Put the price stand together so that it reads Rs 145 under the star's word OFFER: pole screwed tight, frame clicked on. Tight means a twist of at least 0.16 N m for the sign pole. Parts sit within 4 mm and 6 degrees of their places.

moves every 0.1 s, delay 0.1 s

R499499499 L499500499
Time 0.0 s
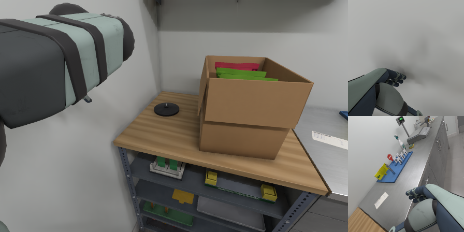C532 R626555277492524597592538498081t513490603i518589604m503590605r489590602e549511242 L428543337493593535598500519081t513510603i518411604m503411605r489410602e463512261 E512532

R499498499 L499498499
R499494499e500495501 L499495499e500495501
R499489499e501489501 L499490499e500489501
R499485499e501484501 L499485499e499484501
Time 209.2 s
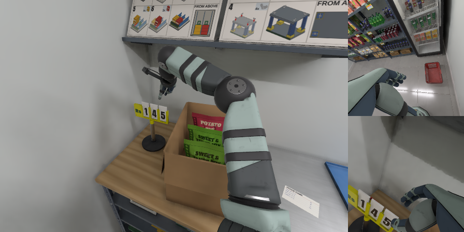C533 R484576413463591519540497592036t512515605i520563605m506564605r491534555e535539330 L389531167471593521471470591081t513510603i518411604m503411605r489410602e445513216 E453533

B468490491
B460486489
B453484488
B447483486
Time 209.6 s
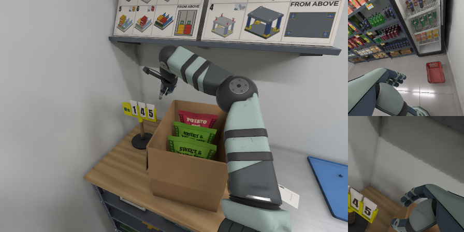C533 R484575413463591519540497592036t512515605i520563605m506564605r491534555e534539331 L390531166470593521471470591081t513510603i518411604m503411605r489410602e444513216 E453533

B442482485
B438480484
B436479483
B435479483
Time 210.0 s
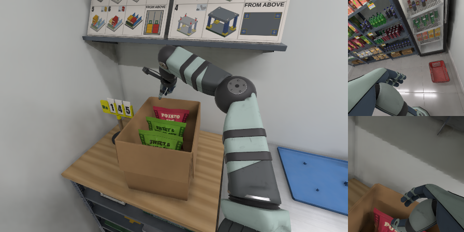C533 R483576413463591519540497592036t512515605i520563605m506564605r491534555e534539331 L389531167471593521471470591081t513510603i518411604m503411605r489410602e444513217 E453533

B435479483
B436480483
B439481484
B444482485
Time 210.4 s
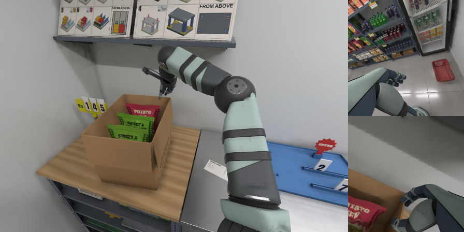C533 R483576414463591519540497592036t512515605i520563605m506564605r491534555e532539331 L389531167470593521471470591081t513510603i518411604m503411605r489410602e443513217 E453533

B450483487
B456485488
B464488490
B473492493
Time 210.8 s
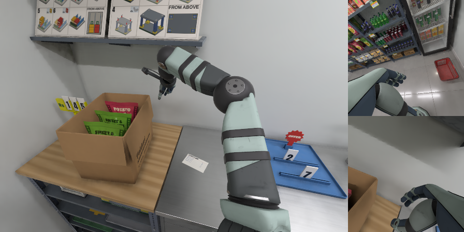C533 R482576414463591519540497592036t512515605i520563605m506564605r491534555e531539331 L388531167470593521471470591081t513510603i518411604m503411605r489410602e442513218 E453533

B482494496
B492497498
B496497498
B493493497
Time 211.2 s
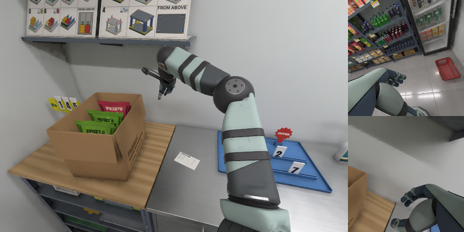C533 R482576414463591519540497592036t512515605i520563605m506564605r491534555e532539332 L388531167470593521471470591081t513510603i518411604m503411605r489410602e443513218 E453533

B486486495
B479479493
B472472490
B466466488
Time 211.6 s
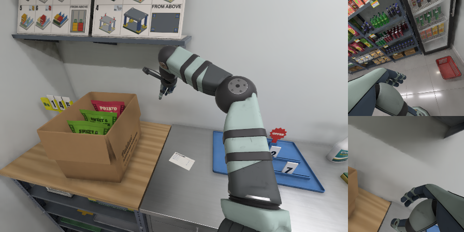C533 R484576413463591519540497592036t512515605i520563605m506564605r491534555e536539331 L390531167471593521471470591081t513510603i518411604m503411605r489410602e446513217 E453533

B462462486
B458458485
B455455484
R500500499 B453453483
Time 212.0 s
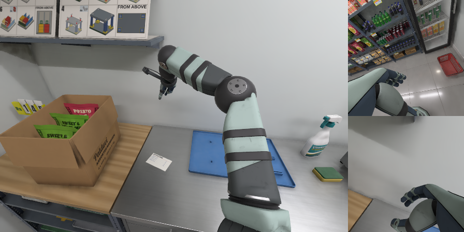C533 R483576413463591519540497592036t512515605i520563605m506564605r491534555e529539331 L389531167471593521471470591081t513510603i518411604m503411605r489410602e441513216 E453533

B451452482
B451451482
B452452482
B453454483
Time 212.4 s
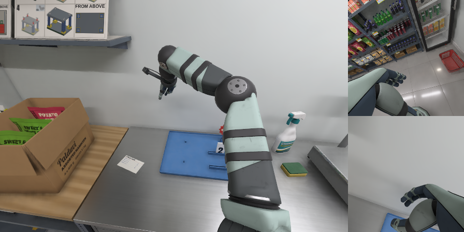C533 R483576413463591519540497592036t512515605i520563605m506564605r491534555e532539331 L389531167470593521471470591081t513510603i518411604m503411605r489410602e443513217 E453533

B456457484
B461461486
B465465487
B470470489
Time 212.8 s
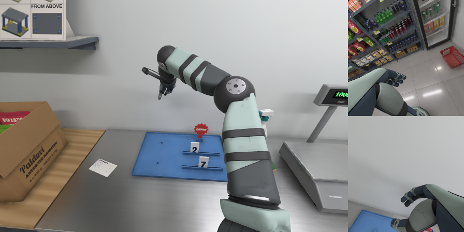C533 R482576413463591519540497592036t512515605i520563605m506564605r491534555e531539331 L388531167470593521471470591081t513510603i518411604m503411605r489410602e442513217 E453533

B476476491
B483482494
B490489496
hold
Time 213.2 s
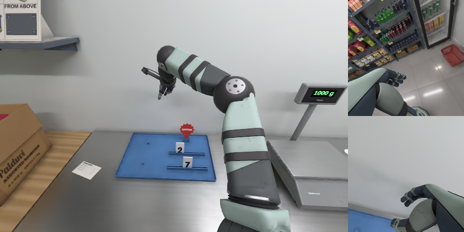C533 R482576414463591519540497592036t512515605i520563605m506564605r491534555e530539331 L388530167470593521471470591081t513510603i518411604m503411605r489410602e441513217 E453533

hold
hold
hold
hold
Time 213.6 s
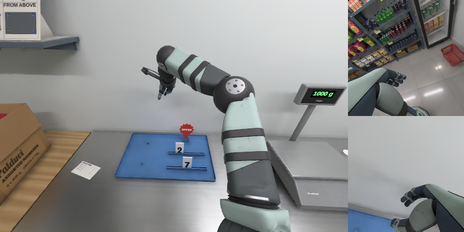C533 R483576414463591519540497592036t512515605i520563605m506564605r491534555e534539331 L389531167471593521471470591081t513510603i518411604m503411605r489410602e444513217 E453533

hold
hold
hold
hold
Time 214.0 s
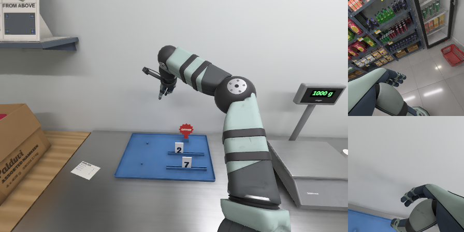C533 R483576414463591519540497592036t512515605i520563605m506564605r491534555e532539331 L389531167470593521471470591081t513510603i518411604m503411605r489410602e443513217 E453533

hold
R506505500500499501500
R515513503500498502500
R525522507501496503500
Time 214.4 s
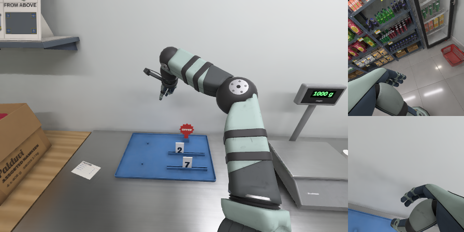C533 R486579415462591518539498592036t512515605i520563605m506564605r491534555e537541332 L389531167471593521471470591081t513510603i518411604m503411605r489410602e444513217 E453533

R531529509501494504500
R535535511501492506500
R536536511501491507500
R537537511501491507500
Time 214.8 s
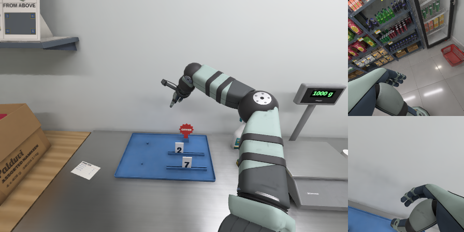C533 R500593419453587515528499596036t512515605i520563605m506564605r491534555e555554334 L389531167470593521471470591081t513510603i518411604m503411605r489410602e443513217 E453533

R537537511501490507500
R538537511501490508500
R538536512501491508500
R538535512501492507500
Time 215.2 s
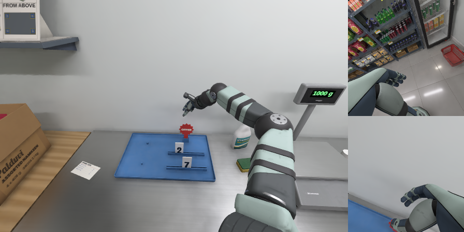C533 R515609425442581508515500599036t512515605i520563605m506564605r491534555e568569333 L389531167470593521471470591081t513510603i518411604m503411605r489410602e443513217 E453533

R536535512501492506500 L500500498
R530531509501494504500
R522525506501496503500
R511519503501498502500
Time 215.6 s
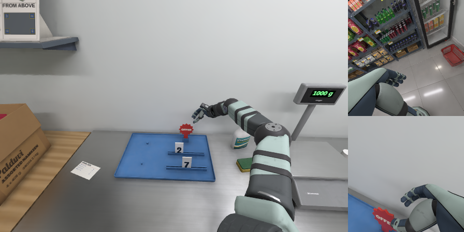C533 R528623430436577503505500600036t512515605i520563605m506564605r491534555e568575333 L388531167470593521471470591081t513510603i518411604m503411605r489410602e443513217 E453533

R502515500
R498508498
hold
hold
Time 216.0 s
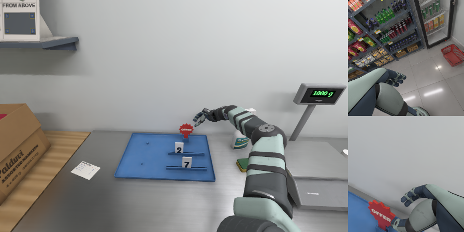C533 R529628430436577503504499600036t512515605i520563605m506564605r491534555e567577334 L389531167470593521471470591081t513510603i518411604m503411605r489410602e443513217 E453533

hold
R495503498t501504500i500496500m500496500
R489509497t501506500i500495500m500495500
R484513498500501501500i500495500m500495500
R483516498t500505500i500495500m500495500
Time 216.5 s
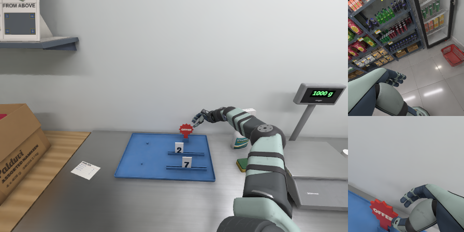C533 R525631430436577503505499600028t513519605i520559605m506560605r491534555e565577335 L389531167470593521471470591081t513510603i518411604m503411605r489410602e443513217 E453533

R486515498500501500500t500504500i500495500m500495500
R490511498t500504500i500495500m500495500
R492508498t500504500i500495500m500494500
R494507498t500504500i500495500m500494500
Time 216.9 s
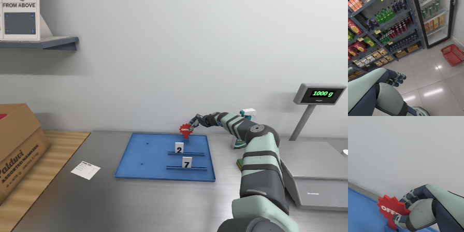C533 R520637430435576504506500600019t513523605i520554605m506555605r491534555e563578336 L389531167470593521471470591081t513510603i518411604m503411605r489410602e443513217 E453533

R497504498t500505500i500494500m500494500
Rt500505500i500494500m500494500
Rt500505500i500494500m500494500
R500498498t499505500i500494500m500494500
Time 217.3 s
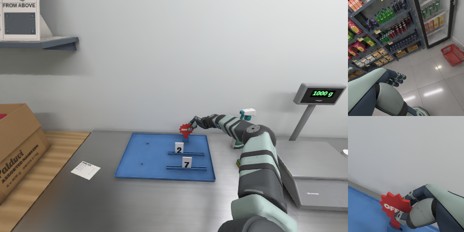C533 R518639430435576504506500600005t513530605i520547606m506547606r491534555e562579337 L389531167470593521471470591081t513510603i518411604m503411605r489410602e443513217 E453533

Rt500502499m500498499
Rt500505498i499497498m499497498
Rt501510496i498496497m499495496r500500498
Rt501512496i498495497m499494497
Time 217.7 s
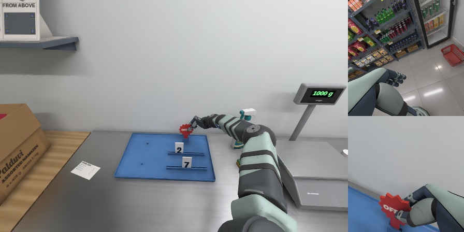C533 R518639430435576504506499600002t513530605i521544606m506545606r491534555e562579337 L389531167470593521471470591081t513510603i518411604m503411605r489410602e443513217 E453533

Rr500500498
Rr500500498
Rr500500498
Rm500494497r500500498
R500497498
R500491498r500500498
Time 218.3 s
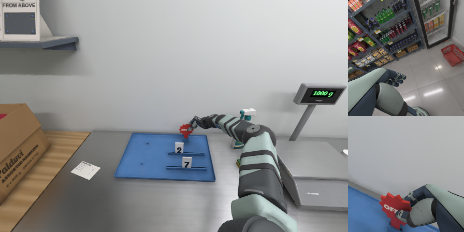C533 R518639430435576504506500600001t513532604i520545605m505545606r491534551e562579337 L389531167470593521471470591081t513510603i518411604m503411605r489410602e443513217 E453533

R500483498
R500475498
R499469497r500501498
R495470494
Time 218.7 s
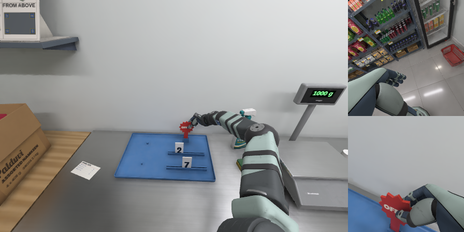C533 R518631430435576504506499600001t513532604i520545605m506545605r491534549e564576335 L389531167470593521471470591081t513510603i518411604m503411605r489410602e443513217 E453533

R489473490
R481470485
R474466480r500501499
R470463477
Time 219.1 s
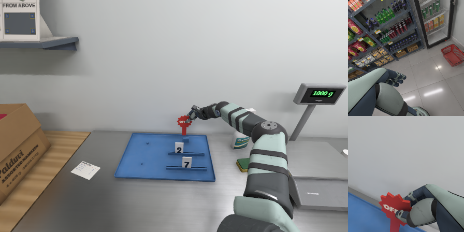C533 R512619426435576504506499600001t513532604i520545605m506545605r491535548e568573333 L389531167470593521471470591081t513510603i518411604m503411605r489410602e443513217 E453533

R469463476
R468463475e498492500
R468462475e496489500
R469464476e493483500
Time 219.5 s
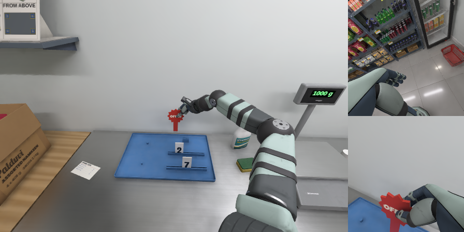C533 R499603416435576504506499600001t513532604i520545605m506545605r491536547e568569332 L389531167470593521471470591081t513510603i518411604m503411605r489410602e443513217 E453533

R468462476e489476500
R469463475
R469462475
R469463475
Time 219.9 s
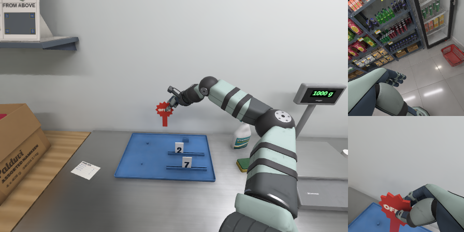C533 R485588406435576504506500600001t513532604i520545605m506545605r491536547e563558332 L389531167470593521471470591081t513510603i518411604m503411605r489410602e443513217 E453533

R468463475
R469463476
R469462475
R469462475
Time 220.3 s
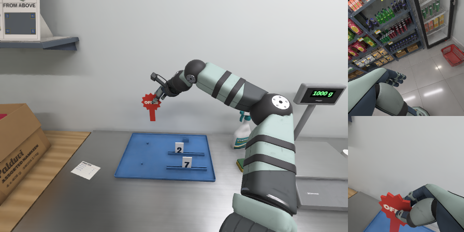C533 R471572396435576504506500600001t513532604i520545605m506545605r491536547e554546330 L389531167470593521471470591081t513510603i518411604m503411605r489410602e443513217 E453533

R469463476
R471466478
R476471481
R483478486
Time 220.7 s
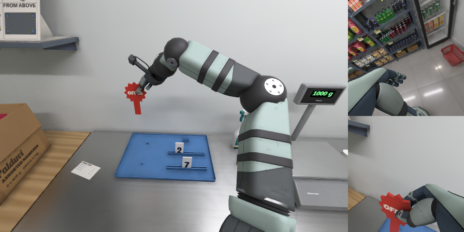C533 R458557387435576504505500600001t513532604i520545605m506545605r491536547e543535326 L389531167470593521471470591081t513510603i518411604m503411605r489410602e443513217 E453533

R489485490
R495492495
hold
hold
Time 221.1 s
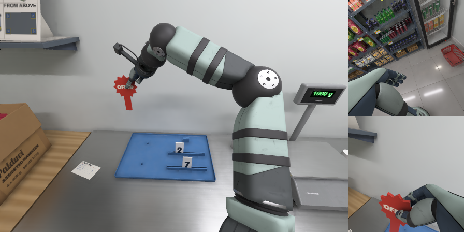C533 R454552384435576504506500600001t513532604i520545605m506545605r491536547e540532324 L389531167470593521471470591081t513510603i518411604m503411605r489410602e444513217 E453533

hold
hold
hold
B501501500
R501499498 B504503500
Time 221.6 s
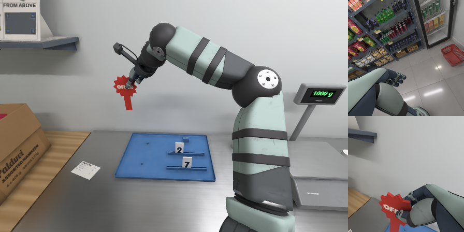C533 R454552384435576504505500600001t513532604i520545605m506545605r491536547e540532324 L389531167470593521471470591081t513510603i518411604m503411605r489410602e443513217 E453533

B508506501
B512509502
B516512503
B520516503
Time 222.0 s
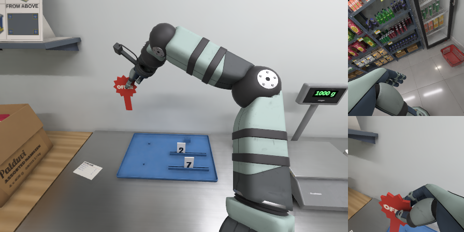C533 R454552384435576504505500600001t513532604i520545605m506545605r491536547e537532325 L388530167470593521471470591081t513510603i518411604m503411605r489410602e441513217 E453533

B524519503
B528522504
B532524505
B535527505
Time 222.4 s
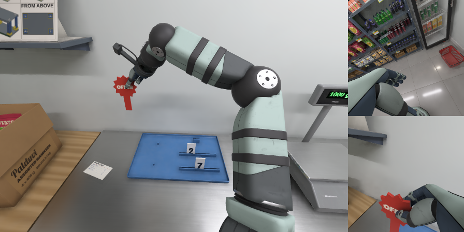C533 R454552384435576504505500600001t513532604i520545605m506545605r491536547e537532325 L388531167470593521471470591081t513510603i518411604m503411605r489410602e440513217 E453533

Rt502511496 B538530505
B541532506
B545534507
B547537507
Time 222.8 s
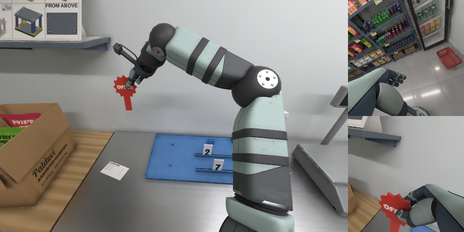C533 R454552384435576504505500600001t513532604i520545605m506545605r491536547e536532325 L389531167470593521471470591081t513510603i518411604m503411605r489410602e439513217 E453533

B549539507
B551540507
B554541508
B556543508
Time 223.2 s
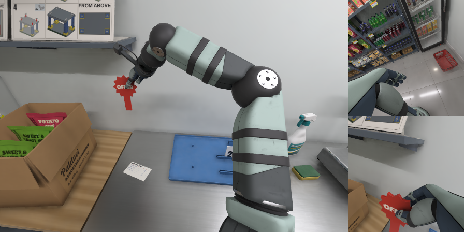C533 R454552384435576504505500600001t513532604i520545605m506545605r491536547e536532325 L389531167470593521471470591081t513510603i518411604m503411605r489410602e439513217 E453533

B556544508
B557545508
B558545509
B559546509
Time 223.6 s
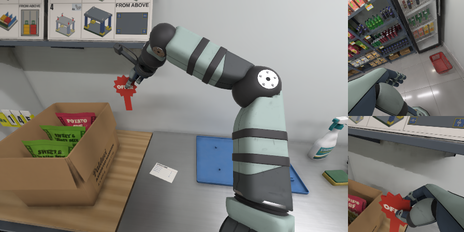C533 R454552384435576504505500600001t513532604i520545605m506545605r491536547e535532325 L389531167470593521471470591081t513510603i518411604m503411605r489410602e439513217 E453533

B559546508
B559546508
B559545509
B558545509
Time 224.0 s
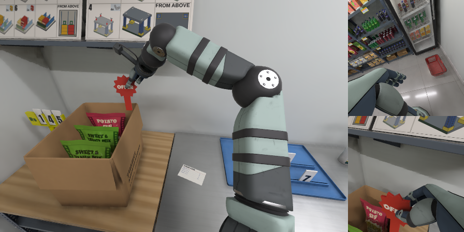C533 R454552384435576504505500600001t513532604i520545605m506545605r491536547e536532325 L389531167470593521471470591081t513510603i518411604m503411605r489410602e439513217 E453533

B556544508
B555543508
B554542508
B552541507
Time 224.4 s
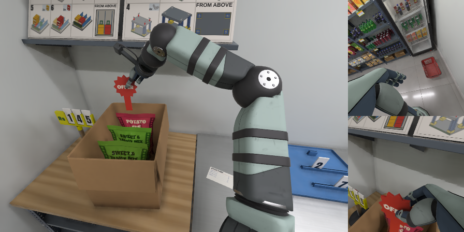C533 R454552384435576504505500600001t513532604i520545605m506545605r491536547e537532325 L389531167470593521471470591081t513510603i518411604m503411605r489410602e440513217 E453533

B551539507
B548537507
B545535507
B542533506
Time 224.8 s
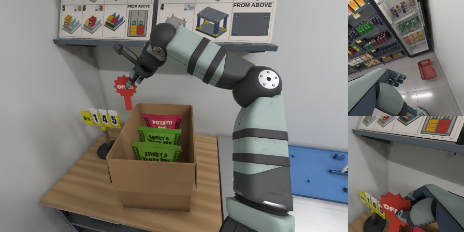C533 R454552384435576504505500600001t513532604i520545605m506545605r491536547e538532324 L389531167471593521471470591081t513510603i518411604m503411605r489410602e441513217 E453533

B539530505
B536528505
B533525505
B529522504
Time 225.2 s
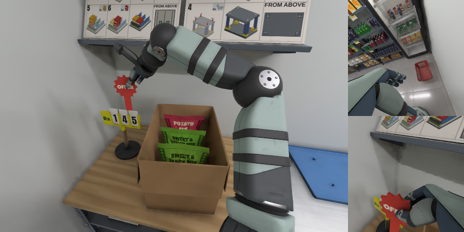C533 R454552384435576504505500600001t513532604i520545605m506545605r491536547e539532324 L389531167470593521471470591081t513510603i518411604m503411605r489410602e442513217 E453533

B525520504
B521517503
B517513502
B513510502
